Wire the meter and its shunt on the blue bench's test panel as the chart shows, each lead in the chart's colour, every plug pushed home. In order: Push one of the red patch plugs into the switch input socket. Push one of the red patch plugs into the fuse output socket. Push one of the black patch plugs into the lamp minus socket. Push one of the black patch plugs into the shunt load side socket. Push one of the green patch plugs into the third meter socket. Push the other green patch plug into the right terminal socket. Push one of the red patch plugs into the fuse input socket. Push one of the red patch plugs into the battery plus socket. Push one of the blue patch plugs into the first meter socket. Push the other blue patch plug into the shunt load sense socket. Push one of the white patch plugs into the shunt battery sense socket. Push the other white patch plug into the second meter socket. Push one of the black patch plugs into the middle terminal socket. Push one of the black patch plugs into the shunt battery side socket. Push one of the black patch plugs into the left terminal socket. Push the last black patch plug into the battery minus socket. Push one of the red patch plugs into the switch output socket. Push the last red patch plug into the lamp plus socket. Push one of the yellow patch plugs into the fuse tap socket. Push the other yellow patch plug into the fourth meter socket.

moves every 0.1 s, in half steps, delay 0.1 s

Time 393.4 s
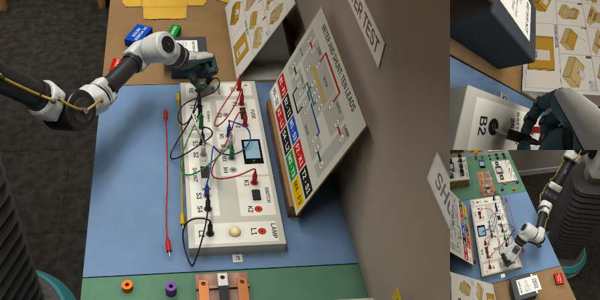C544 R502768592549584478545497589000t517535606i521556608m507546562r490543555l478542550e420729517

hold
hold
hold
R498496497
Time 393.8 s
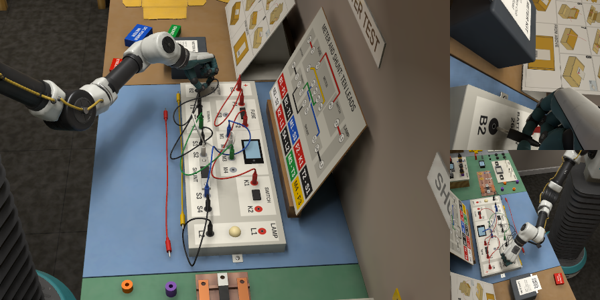C544 R502768592549584478545497589000t518535606i519556608m507546562r490543555l478542550e420728517

hold
R498496497
hold
hold
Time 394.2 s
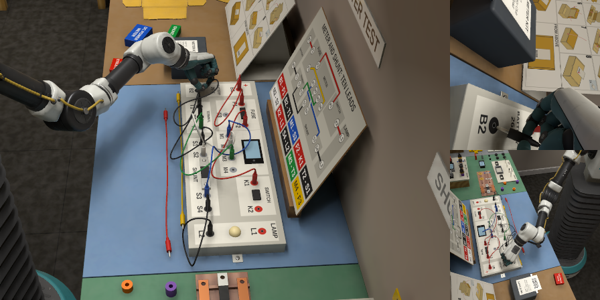C544 R502768591549584478545497589000t518535606i519556608m507546562r490543555l478542550e420729516

hold
R494496499497498499500
R493498500496498498500
R494500501
R494502501
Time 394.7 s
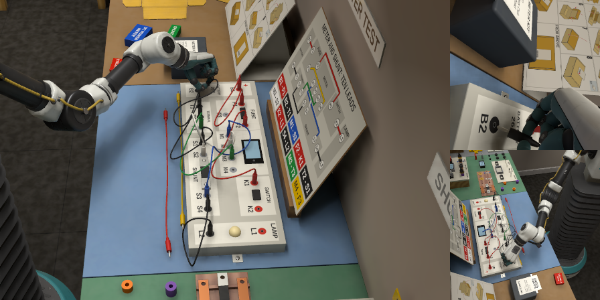C544 R502768591550584477545498589000t518535606i519556608m507546562r490543555l478542550e420729517

R493504500t501510495i502490494m500499501l501499501
R491504501499500498500t501512494i502488493
R489498502500500496500t501508496i502492495
R488494503499500494500
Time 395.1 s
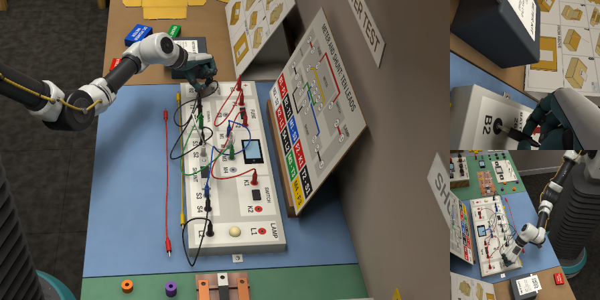C544 R501769592550583477545498589000t518536606i519556608m507545563r490543555l478542551e419729517

R483494503497500492500t501510496i499490494
R482492504497500488500t501512495i501488493
R480494505498500485500t501513493i501486491
R478496507498498485500t502515492i502485490
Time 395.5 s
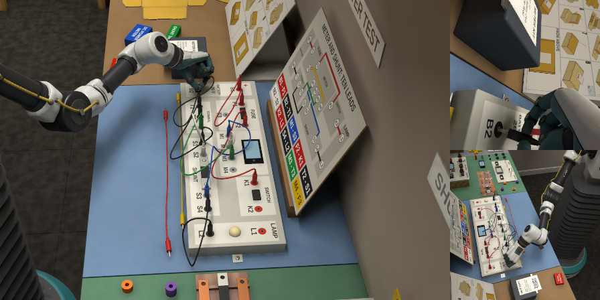C544 R499768593555580476545496589000t517536606i519557608m507545563r490543555l478541551e417730517

R478498507499498487500t503517490i504483489
R480500505498498489500i503482488
R484500505499498494500t503518489
R490500504500498496500t504518489
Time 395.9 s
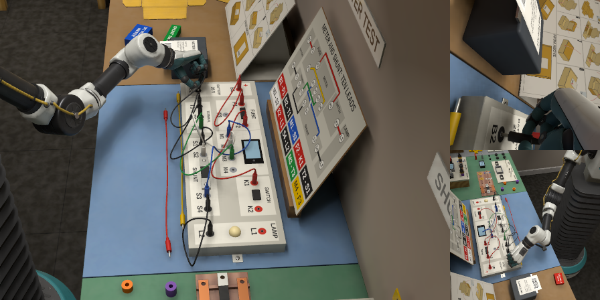C544 R496768594562574475543493590000t516536606i518557608m507545563r490543555l478541551e413732517

hold
hold
hold
R494502499503502493500t506525482i506476481r500500501
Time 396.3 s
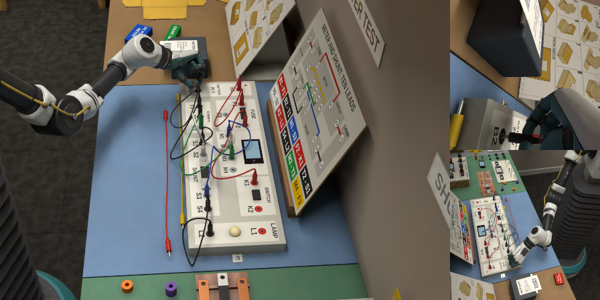C544 R495768594564573476542493590000t516536606i518557608m507545563r490543555l478541551e412733517

R492506498504502488500t506528479i507474478
R491508496506500487500
R492508498507500493500i507473477
R494510499510504494500t506528478r500500499
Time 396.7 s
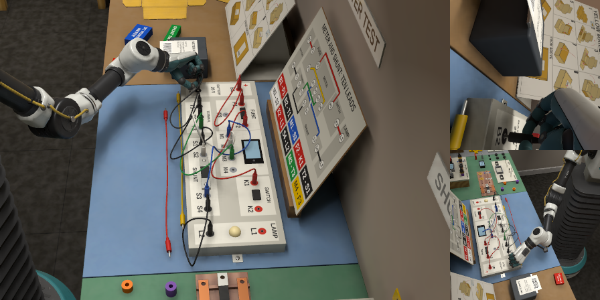C544 R495769594568569477543488590000t516537606i518557609m507545563r490543556l478541551e411734516

R494514499511510495500
R496518500510520496500
R496522500506528499500
R497524502502534499500
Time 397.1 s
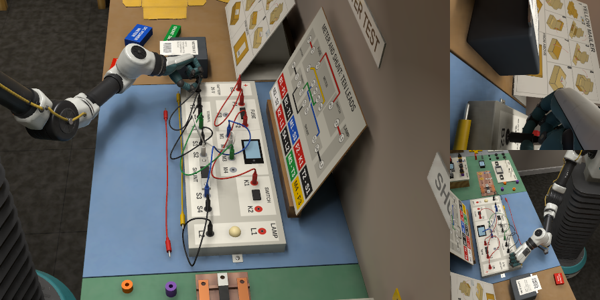C544 R495770594570568477548481586000t514538606i518558609m507545563r490543556l478541551e410735516

R495522503500536500500
R497522502501536502500
R496522500499532503500
R496522500499520503500
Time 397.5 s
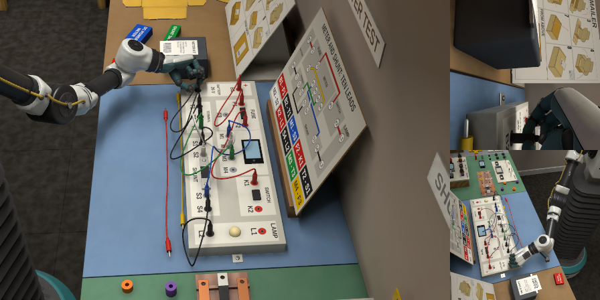C544 R494771594563568463566478572000t512538605i518558609m507545563r490543556l478541551e409730527

hold
hold
hold
R496508498t510524486i506473483m500500501r500500501
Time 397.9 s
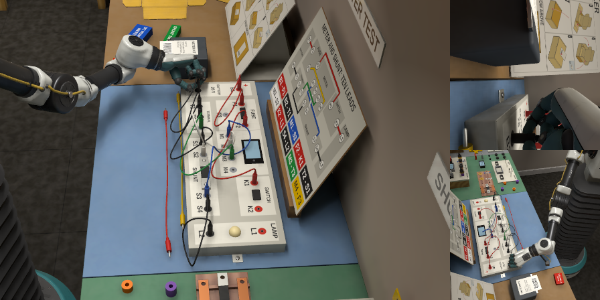C544 R494771594560568458572478566000t511538605i518558609m507545563r490543556l478541551e409727531

R497500499t508504509i501491507m500499505r500499504l500499501
R496496500t506472520i496526518m499501507r500498507l501498505
R492496503t502463517i496542514m499499509r500498508l501498508
R490484506t499456507i497544504m500499507
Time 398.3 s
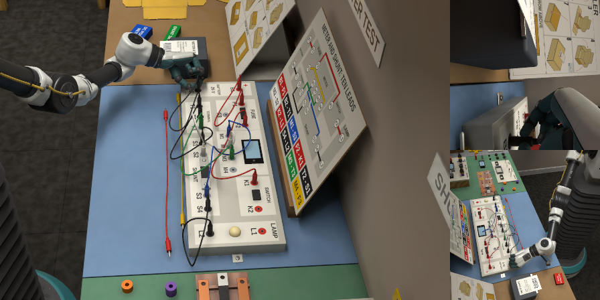C544 R493770595559569458572479567003t515534616i518560620m507544567r490542559l478540553e408727531

R481470514t501464499i500520498r500499503
R476450518t505474495i501504499r500500502
R476430515t502494498r500500501
R478426490501504502500t501505501
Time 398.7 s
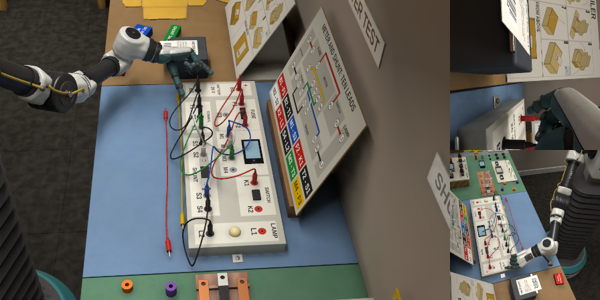C544 R491766597559568457572480567069t514488623i515600625m506543574r490540565l479539559e407727532

R476430461502508503500t500509502
R473440437503510505500
R470448425504508507500
R468462414504508507500
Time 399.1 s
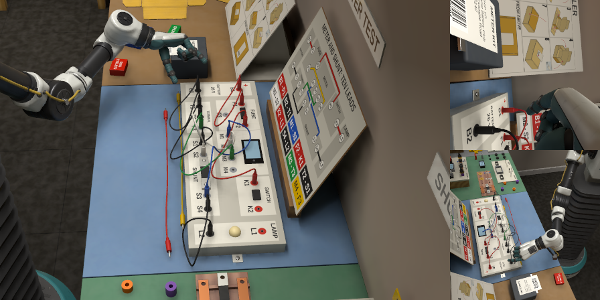C544 R487753592556570456575480563063t516493624i515599625m506543574r490540566l479539559e405731527

R465474406504510507500
R465486402505510508500
R465490402505508508500
R464492400504508510500
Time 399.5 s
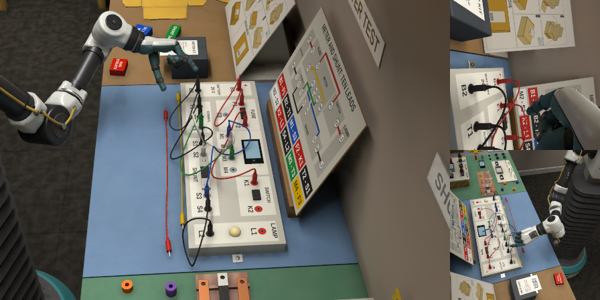C544 R480748574550575456579482559062t515494624i515599625m506543574r490540566l479539559e406738512

R462490401504508510500
R466490411504508510500
R471492424503508508500
R477494444501506506500
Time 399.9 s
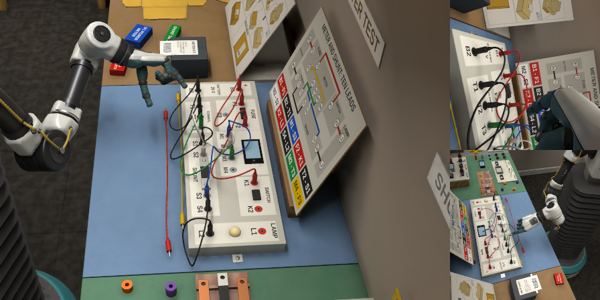C544 R473747555543579457582485555062t515494624i515599625m506543574r490540566l479539559e408741493

R484496463
R489496483
hold
hold
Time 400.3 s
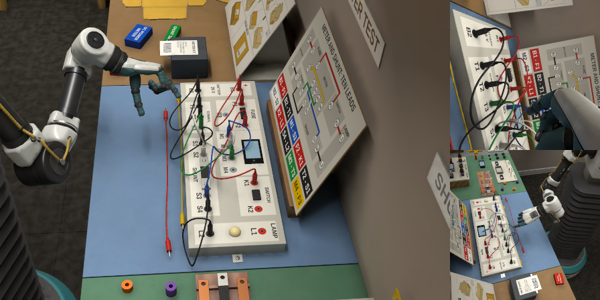C544 R470746547540581457584487552062t515494624i515599625m506543574r490540566l479539559e410740485

R498498501
hold
B499498500
B494494500
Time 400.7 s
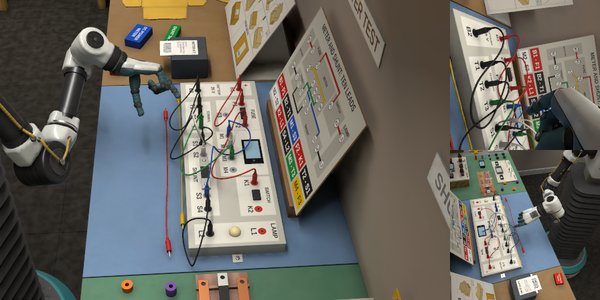C544 R470746547540581456584487552062t515494624i515599625m506543574r490540566l479539559e410740485

B488487500
B482480501
B479475501
B475472501
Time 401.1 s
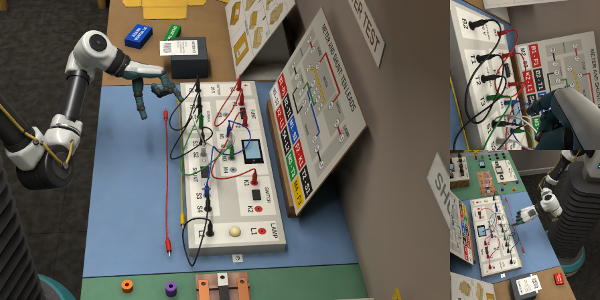C544 R473746542540580456584487552062t515494624i515599625m506543574r490540566l479539559e414740479

B474470500
B474471501
B476474501
B480478501
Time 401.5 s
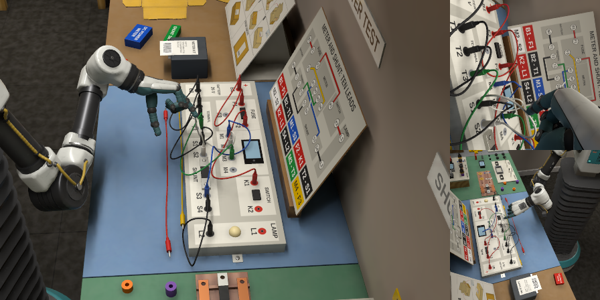C544 R483747527540581456584487553062t515494624i515599625m506543574r490540566l479539559e423740466

B485483500
B491489500
hold
hold
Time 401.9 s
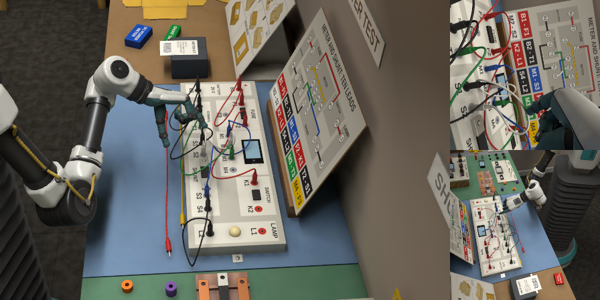C544 R488746518540581457584487553062t515494624i515599625m506543574r490540566l479539559e428741457

hold
hold
hold
R500498493
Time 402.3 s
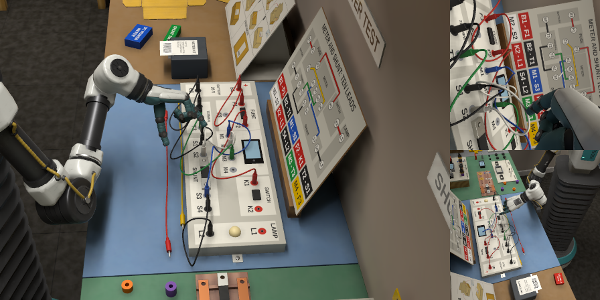C544 R487746520540581456584487553062t515494624i515599625m506543574r490540566l479539559e428740457

R489504479501502502500
R477510460502502503500
R464518435501504506500
R456524414503506508500
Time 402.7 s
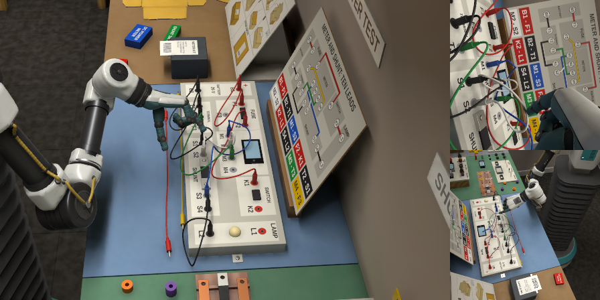C544 R486748516539581456585488552062t515494624i515599625m506543574r490540566l479539559e429740453

R451528403504506510500
R452528405501506509500
R454532404499508510500
R456536407499508510500
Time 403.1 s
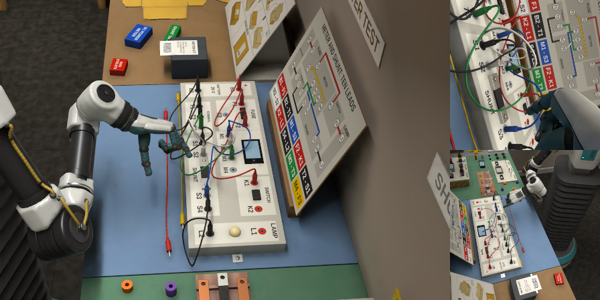C544 R478753498533584457587491549062t515494624i515599625m506543574r490540566l479539559e431734430

R459540408500508512500
R464542412500508512500
R471542419497508511500
R477540432496508509500
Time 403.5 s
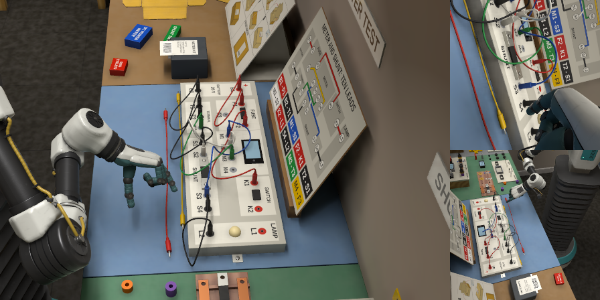C544 R470761479524586456590498544062t515494624i515599625m506543574r490540566l479539559e436717409

R484532451497506507500
R490522469499506506500
R493512485
hold
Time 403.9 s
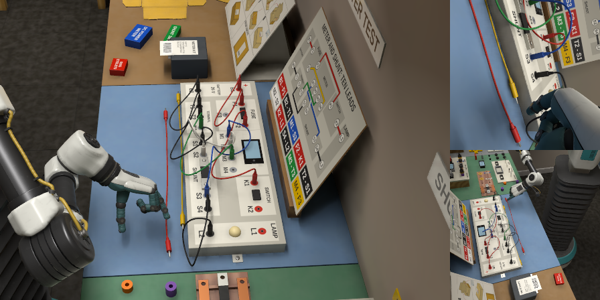C544 R467768467518587453591503540062t515494624i515599625m506543574r490540566l479539559e440705402

hold
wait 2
R498498504
R499508506
R497524511
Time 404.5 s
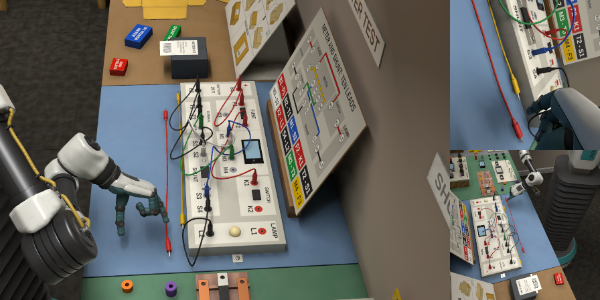C544 R467769466517587453592503540062t515494624i515599625m506543574r490540566l479539559e441704402

R496538512
R495542508
R496536505
R499526503
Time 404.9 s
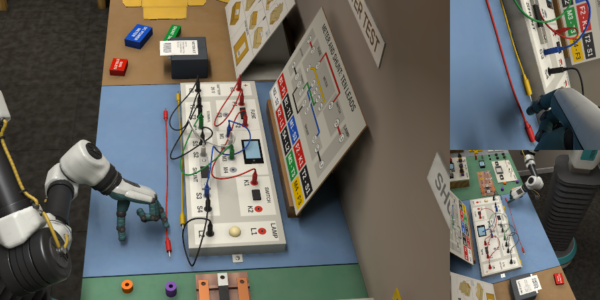C544 R466776468517587453592503539062t515494624i515599625m506543574r490540566l479539559e429715402

R492514503
R479504501
R467500500
R462498500
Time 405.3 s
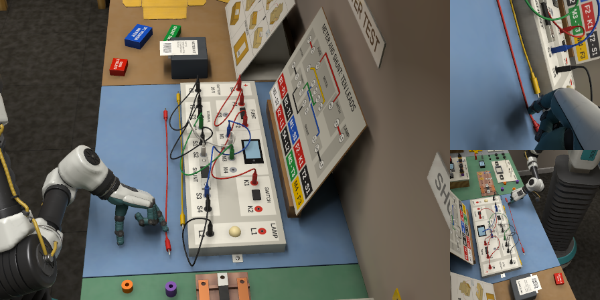C544 R464779468517587453592503540063t515494624i514602624m506543574r490540566l479539559e422719403

R467490500i501497501
R477476500i501497501
R489470524505500504500
R498478565518500510500
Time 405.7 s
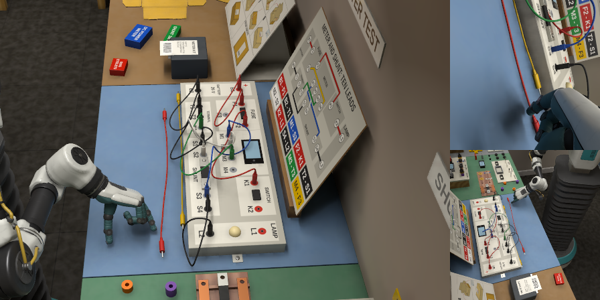C544 R459777467517587453592503540062t515494624i515599625m506543574r490540566l479539559e413722402

R501490600529500513500i500501500
R503496614535500514500
R501496615536500516500
R501496615537500517500
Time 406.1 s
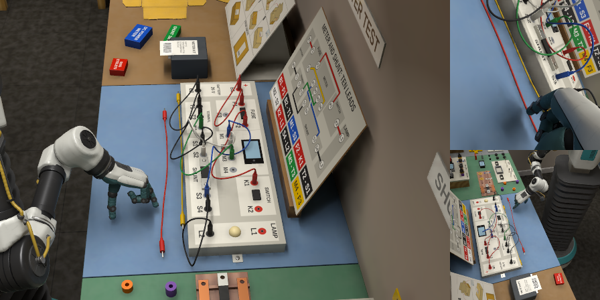C544 R459775486509595471591504540062t515494624i515599625m506543574r490540566l479539559e416728410

R501496612536500516500
R502496609536500516500
R501496612536500516500
R503498614536500516500
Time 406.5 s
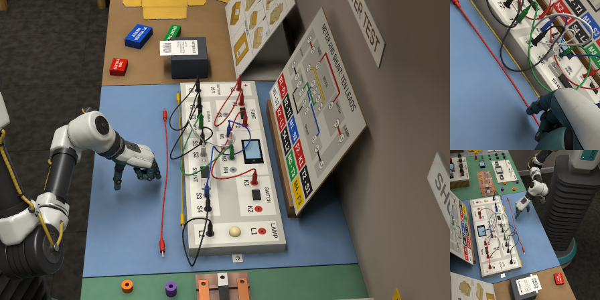C544 R459775509498600495591504541062t515494624i515599625m506543574r490540566l479539559e419735422

R501498612536500516500
R501498612536500516500
R501498612536500516500
R501500612536500516500
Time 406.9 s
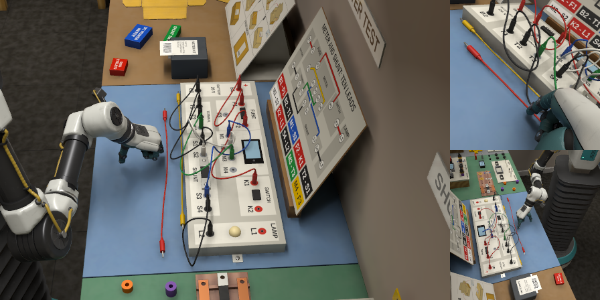C544 R459775532487598518591504542062t515494624i515599625m506543574r490540566l479539559e420740434

R502500609536500516500
R502500609536500516500
R504504589529500513500
R505510549
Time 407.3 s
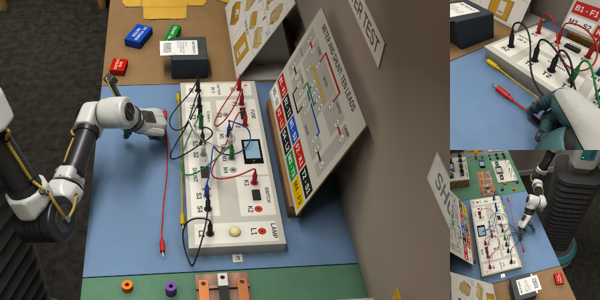C544 R459775554477589540590504543062t515494624i515599625m506543574r490540566l479539559e419743448

R507516515
R507518500502500499500
R505514497
hold
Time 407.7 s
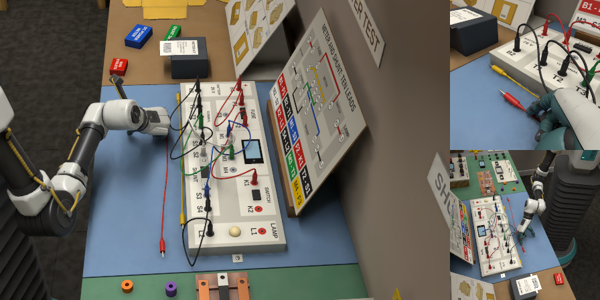C544 R461779558475586544590504544062t515494624i516599626m506543574r490540566l479539559e419744452

Ri499500500
hold
hold
hold
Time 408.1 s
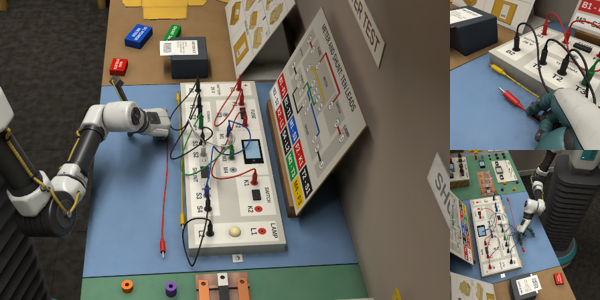C544 R461779558476586544590503544062t515494624i516599626m506543574r490540566l479539559e419744452

Ri498500499
R491500501t500510500i499490498
R478500499t500514494i499488496
R473494498t499513492i499486491
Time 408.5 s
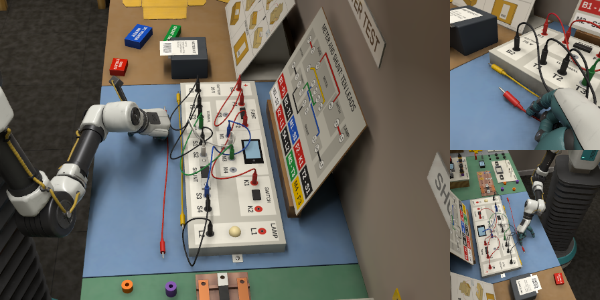C544 R460779558476586544590503544055t516499624i515595625m506543574r490540566l479539559e418744452

R480484498t500513484i500486484
R493478504500502500500t501511486i501489486
R503480508502504499500t501511491i501490492
R506484513503506498500t501510496i501490498
